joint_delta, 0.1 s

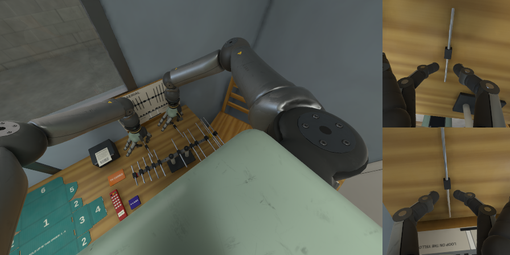R joints 87 35 -119 82 -57 3 48, 566 -246 78, 0 5 -100, 1 100 5, 23, tips 0 -21 145, 23 102 129, 0 20 147, -23 103 129. L joints 86 -3 -121 67 -63 7 -106, 544 -12 75, -1 5 -100, 3 -100 -5, 23, tips 0 21 145, 23 -98 133, 0 -20 147, -23 -103 129. Torso joints 827. Base. Camera 113 -43 760, 43 -32 -84, -59 -81 0

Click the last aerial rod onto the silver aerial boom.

R484483499472509503493501t500499500i500500500m500501500r500500500 L479487484464515504480501t500500499i500496496m500499500r500500500 B500500500
